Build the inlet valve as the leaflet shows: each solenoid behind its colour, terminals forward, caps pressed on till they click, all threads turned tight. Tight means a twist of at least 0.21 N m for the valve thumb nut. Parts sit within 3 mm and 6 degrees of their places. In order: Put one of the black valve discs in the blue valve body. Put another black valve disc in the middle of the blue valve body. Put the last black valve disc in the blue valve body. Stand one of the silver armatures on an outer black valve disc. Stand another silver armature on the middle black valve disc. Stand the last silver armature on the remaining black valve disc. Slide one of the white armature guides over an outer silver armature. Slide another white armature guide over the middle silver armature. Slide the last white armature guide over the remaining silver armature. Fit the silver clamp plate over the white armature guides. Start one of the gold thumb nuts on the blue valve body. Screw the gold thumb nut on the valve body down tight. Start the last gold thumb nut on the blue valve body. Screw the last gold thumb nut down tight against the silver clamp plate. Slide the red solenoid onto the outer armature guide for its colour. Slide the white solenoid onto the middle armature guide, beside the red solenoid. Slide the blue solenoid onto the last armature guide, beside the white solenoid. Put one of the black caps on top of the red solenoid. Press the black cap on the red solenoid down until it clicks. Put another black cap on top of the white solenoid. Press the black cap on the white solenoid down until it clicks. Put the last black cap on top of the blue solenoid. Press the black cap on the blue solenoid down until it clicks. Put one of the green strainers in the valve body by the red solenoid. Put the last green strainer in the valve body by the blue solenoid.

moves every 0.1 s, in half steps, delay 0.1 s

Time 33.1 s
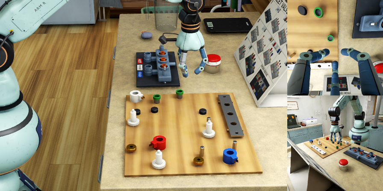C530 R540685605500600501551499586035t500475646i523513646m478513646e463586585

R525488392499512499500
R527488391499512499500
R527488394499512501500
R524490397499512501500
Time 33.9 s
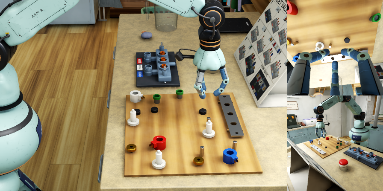C530 R550682562500600501563499577035t500475646i523513646m478513646e468590566

R503550489
R500538497
R501518501
hold
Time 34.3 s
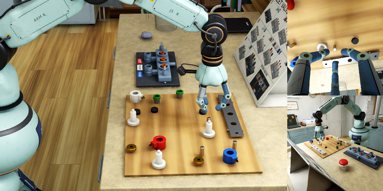C530 R551692559500600501564500577035t500475646i523513646m478513646e471595564

R500500500
hold
hold
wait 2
R500514500t500503500i496498500m504498500
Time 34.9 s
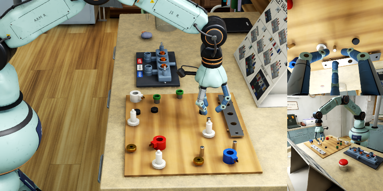C530 R551693559500600501564499577035t500475646i523513646m478513646e471595564

R499530499
R500538497t500503500
R500538497t500503500i496498500m504498500
R500530500t500503500i496498500m504498500
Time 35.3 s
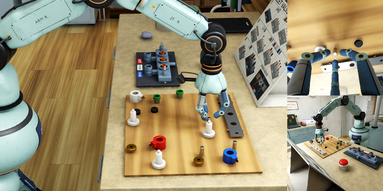C530 R551699558500600501564500577028t500478646i519511646m481511646e473597564

R499518501t500503500i496498500m504498500
R499510501t500503501i496498500m504498500
R500504500t500503501i496498500m504498500
Rt500504500i496497500m504498500
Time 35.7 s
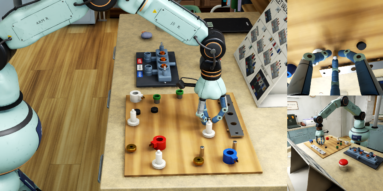C530 R551703558500600501564500577019t500481646i515509646m485509646e474599564

Rt500505500i496497500m504497500
Rt500505500i496497500m504497500
Rt500505500i496498500m504497500
R500498500t500505500i498499500m502499500
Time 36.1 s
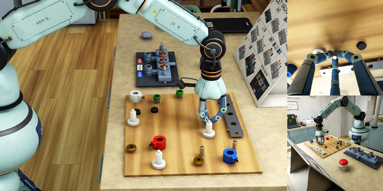C530 R551703558500600501564499577010t500486647i511506647m489506647e474600564

R500484500499500501500t500503498i495497497m505497497
R499468501t500507496i490494494m510494494
R494450514t500510493i486491490m514491490
R492440531t500510494i487492491m513492491
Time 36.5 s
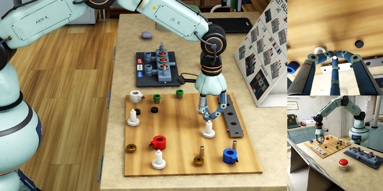C530 R551698559500600500564500577007t500488646i510506646m490506647e473598564

R483446562500498500500i487493492m513493492
R476460589500496500500
R472474605500496500500i488493493
R470484612500496500500
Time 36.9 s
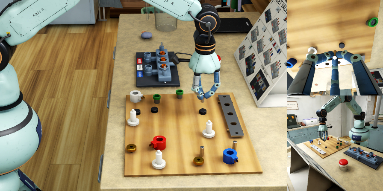C530 R547688574500600500563500578006t500488646i509505646m491505646e468590570

R469488616501494501500
R470488615501494501500
R469488613500494500500
R469488613500494500500
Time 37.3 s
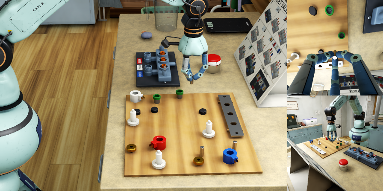C530 R540685599500600499559500580006t500488646i510505646m491505646e463585581

R469488613501494501500
R469486616501494501500
R469488616501494501500
R469488613501492501500
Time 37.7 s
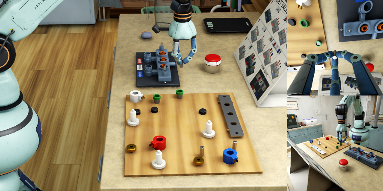C530 R533682625500600499556501583006t500488646i510505646m491505646e459585592

R469488613
R469488613501494499500
R470488615501494499500
R470490612501494501500
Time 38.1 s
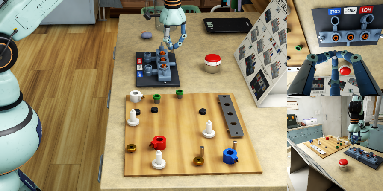C530 R526679650500600499551500586006t500488646i510505646m491505646e457588604

R472498608
R473508600
R479528575501498499500
R489546545
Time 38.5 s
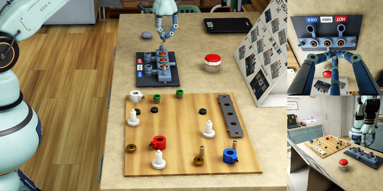C530 R520680673500600499550501587006t500488646i510505646m491505646e455597616

R496548521
R500538506
R500522500
hold
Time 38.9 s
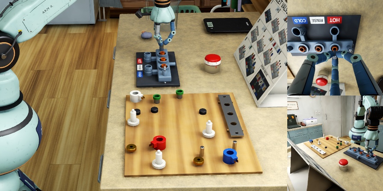C530 R519689677500600500549500587006t500488646i510505646m491505646e456603620

hold
hold
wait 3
R499514499
R499528499
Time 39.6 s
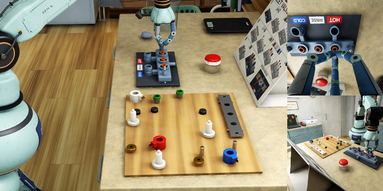C530 R519689677500600500549500587006t500488646i510505646m491505646e456603620

R500528500
R500522500
hold
R500504500
